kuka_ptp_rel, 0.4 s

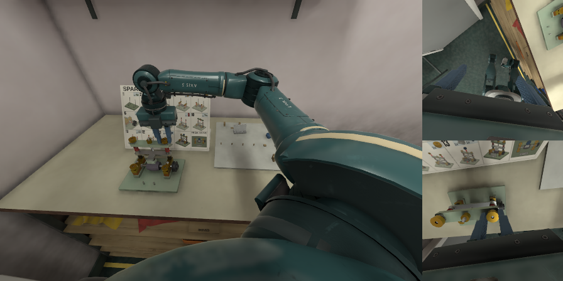R joints 94 41 -87 93 -87 95 90, 496 -195 1004, 1 0 -100, -62 -79 -1, 25. L joints 137 50 -98 121 130 -98 72, 305 177 1164, 0 0 -100, 0 -100 0, 110. Torso joints 389. Base. Head -42 40. Camera 92 -57 1327, 57 -51 -64, -67 -74 0

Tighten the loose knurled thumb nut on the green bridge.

R: PTP_REL {A1 -0.02, A2 -0.27, A3 -0.04, A4 -0.21, A5 -0.13, A6 0.33, A7 38.94}
R: GRIP(0.0)
